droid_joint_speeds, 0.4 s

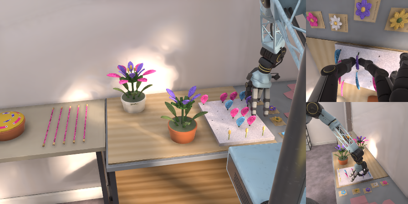R joints -3 58 -23 89 56 38 121, 839 -102 85, 20 18 -96, -97 -6 -21, 4, tips 0 -15 176, 30 120 160, 0 12 178, -30 117 164. Torso joints 598. Camera -433 467 864, 86 -6 -51, -9 -100 -3

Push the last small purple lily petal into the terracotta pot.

[-0.06, -0.16, -0.09, 0.03, -0.11, 0.12, 0.12, 0.99, 0.000, 0.000, 0.000, 0.000, 0.000, 0.000, 0.000, 0.000, 0.000, 0.000, 0.000, 0.000, 0.000]
